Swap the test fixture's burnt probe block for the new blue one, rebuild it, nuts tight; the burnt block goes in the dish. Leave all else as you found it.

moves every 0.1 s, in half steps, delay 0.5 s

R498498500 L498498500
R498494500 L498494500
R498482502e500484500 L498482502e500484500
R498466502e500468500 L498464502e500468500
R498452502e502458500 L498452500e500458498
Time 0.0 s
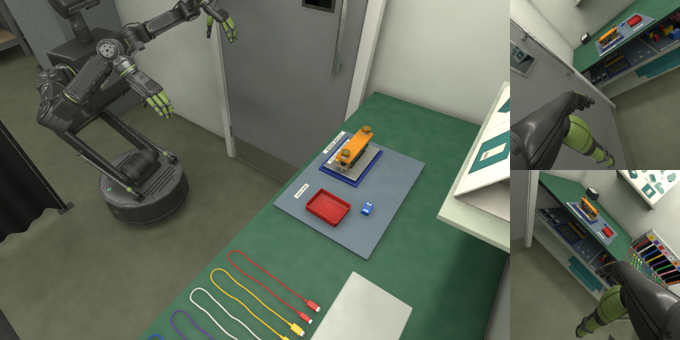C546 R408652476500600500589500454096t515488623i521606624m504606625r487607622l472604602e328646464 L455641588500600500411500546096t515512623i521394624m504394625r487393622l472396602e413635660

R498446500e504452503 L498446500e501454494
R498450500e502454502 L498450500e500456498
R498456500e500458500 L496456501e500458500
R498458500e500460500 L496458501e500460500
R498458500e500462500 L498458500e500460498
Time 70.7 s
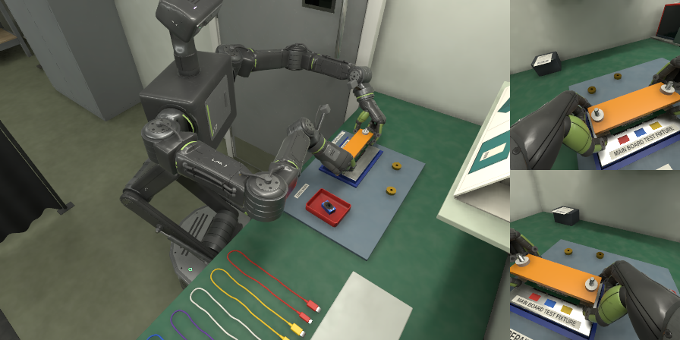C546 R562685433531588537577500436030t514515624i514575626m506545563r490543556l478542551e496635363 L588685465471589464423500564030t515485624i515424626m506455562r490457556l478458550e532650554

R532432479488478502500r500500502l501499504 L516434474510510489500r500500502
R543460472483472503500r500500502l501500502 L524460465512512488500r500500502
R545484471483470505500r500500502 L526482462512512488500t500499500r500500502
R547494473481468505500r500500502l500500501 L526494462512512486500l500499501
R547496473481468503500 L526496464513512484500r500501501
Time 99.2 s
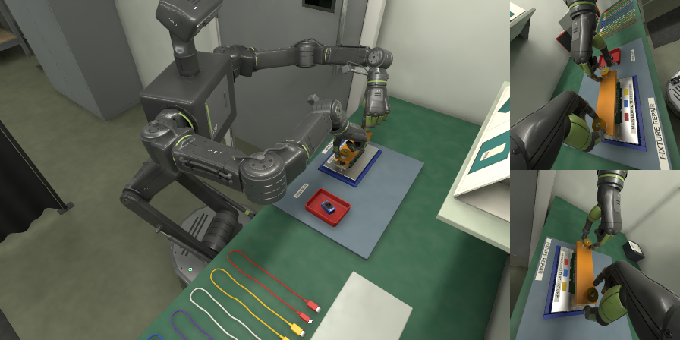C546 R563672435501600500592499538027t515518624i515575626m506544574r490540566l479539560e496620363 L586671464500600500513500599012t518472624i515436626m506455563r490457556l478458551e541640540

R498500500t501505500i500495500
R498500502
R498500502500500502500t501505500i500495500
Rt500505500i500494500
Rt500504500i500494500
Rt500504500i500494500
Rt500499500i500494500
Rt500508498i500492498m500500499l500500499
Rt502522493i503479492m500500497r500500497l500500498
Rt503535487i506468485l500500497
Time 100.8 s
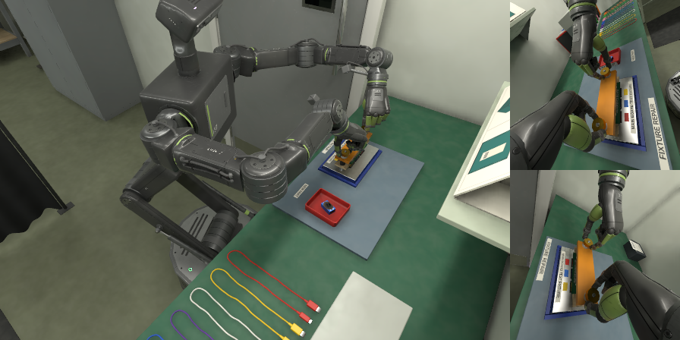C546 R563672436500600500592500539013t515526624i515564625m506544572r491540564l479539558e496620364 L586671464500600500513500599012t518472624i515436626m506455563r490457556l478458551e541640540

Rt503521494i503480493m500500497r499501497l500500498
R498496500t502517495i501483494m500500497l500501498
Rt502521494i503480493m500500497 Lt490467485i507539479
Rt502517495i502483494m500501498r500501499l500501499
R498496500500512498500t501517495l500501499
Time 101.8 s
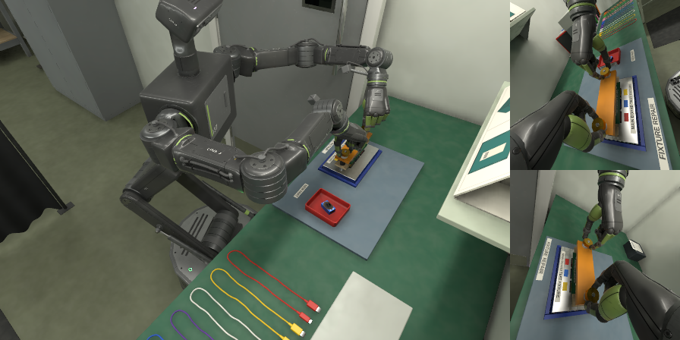C546 R563672435500600500592500539013t516526624i515564625m507544563r490541557l479540552e496620363 L586671464500600500513500599012t517472624i515436626m506455563r490457556l478458551e541640540

R498496498500556500500t504525492i503476491
R498498498500556500500t504529490i503473489
R498498498500556500500t506532488i504470487m500500501r500501500
R496496499500556500500t507536485i503468484
R498498500500556500500t508537484i498468483
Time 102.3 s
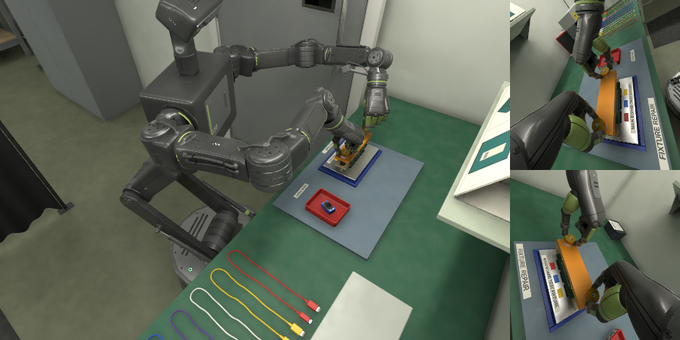C546 R563672435500600500600500496014t515526624i516564626m507545563r490542556l478542551e500617370 L586671464500600500513500599012t516472624i515436626m506455563r490457556l478458551e541640540

R495498493498556502500t507535485i503467483
R493496493500556502500t507534485
R493498493500556502500
R493498495500544502500
R491498494500522502500
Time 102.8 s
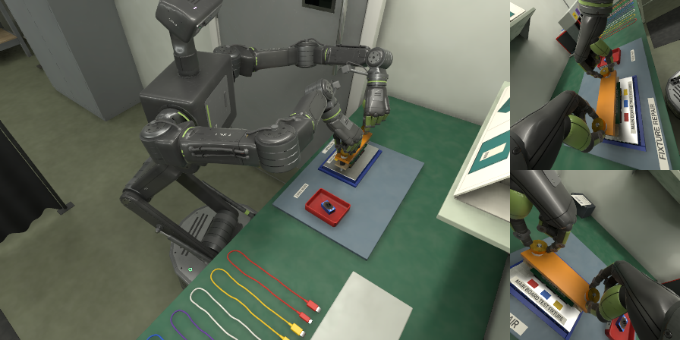C546 R563672436501600501584500446011t514528624i519563625m507545563r490543556l478542550e505615382 L586671464500600499513500599012t515472624i515436626m506455563r490457556l478458551e541640540

hold
hold
R496498497500500500500 L496496497500500500500
hold
hold
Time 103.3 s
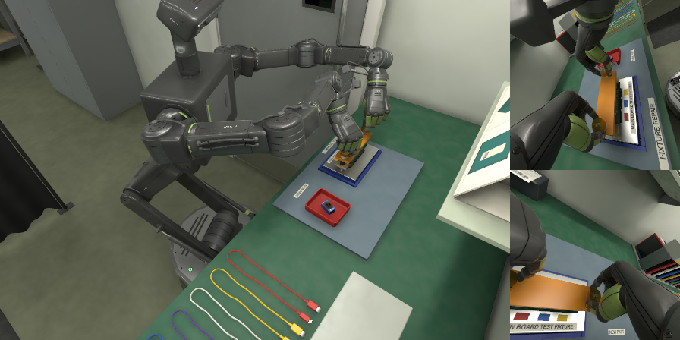C546 R564672436501600501547500412010t514529624i518562625m507545563r490543556l478542550e509617395 L586671464500600499513501599012t515472624i515436626m506455563r490457556l478458551e541640540

Rt508534485
R496498497500500500500 L496498497500500500500
hold
R496498497
hold
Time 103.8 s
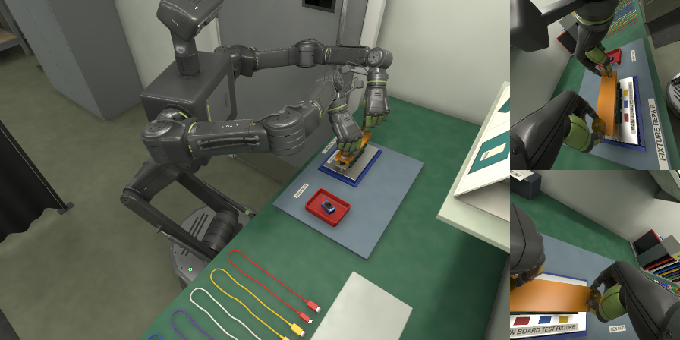C546 R564672436501600501547500411010t515529624i517562625m507545563r490543556l478542550e509617395 L586671464500600499512501599012t515473624i515436626m506455563r490457556l478458551e541640540

R496498497500500500500 L498498500500500500500
hold
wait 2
R496498497t509534485i505469484
R494498497t505520494i502482493 L498498498500504498500t496481494i504523492
R491498494t500502500i500498500 L498496498501508496500t499498500i500502500
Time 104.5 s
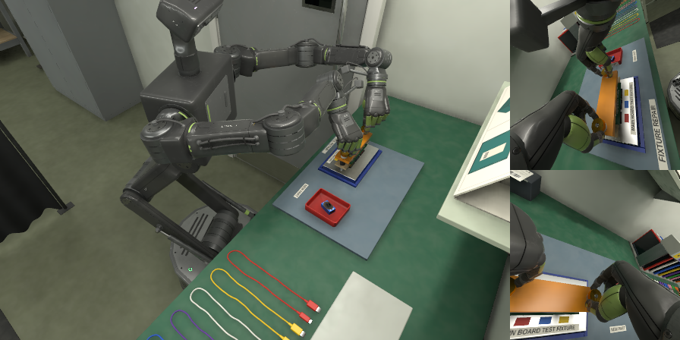C546 R564672436502600501546500411009t515529624i517562625m507545563r490543556l478542550e509617395 L586671464500600499510501600012t514473624i515436626m506455563r490457556l478458551e541640540

R487496494t500498500i501502500 L498496500501510496500t500502500i500498500
Rt500497500i500504500 Lt499504500i500496500
Rt499492499i499508499m500499502r500499502l500499501 Lt499508499i500491499m500500502r500501502l500501501
Rt499480499i499521499m500499506r500498504l500499503 Lt500520500i500479499m500501506r500502504l500501504
R496494499502500502500t499482500i498520500m500498507r500496505l501498506 L498492500t501514500i500483499r501503505l500501503
R498484500t499489500i498512500m500499507r500498506l500499504 L498482500502500502500i500491500m500500506r500501506l501501505
R498468500500498502500t500498500i499502500m500500505r500500504 L498466500m500500506
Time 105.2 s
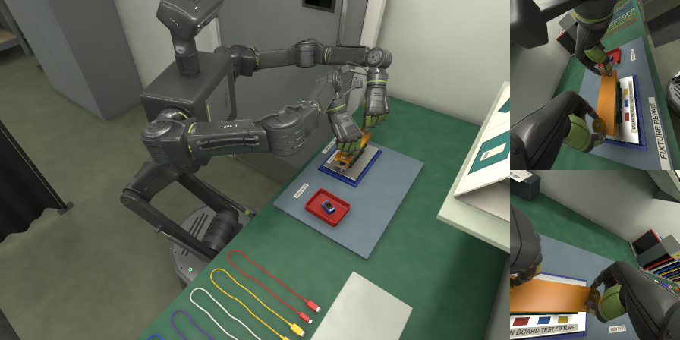C546 R563672435502600500546499411015t516526624i518566626m507545563r490543556l478542550e509616394 L586671464502600499514501599017t515476624i515433626m506455563r490457556l478458551e541640540

R494446497498494502500m500501504r500501503l500500502 L497444504500496500500r500500504l500500503
R485428495500490500500r500500502 L496428510500490500500t500499500l500500502
R475422494500482500500r500500502 L497422520500480500500r500500502l500500502
R471422491500476500500r500500502l501500502e474440474 L498424528500476500500m500500501
R471428491500474500500e466426474 L498428528500474500500r500500501
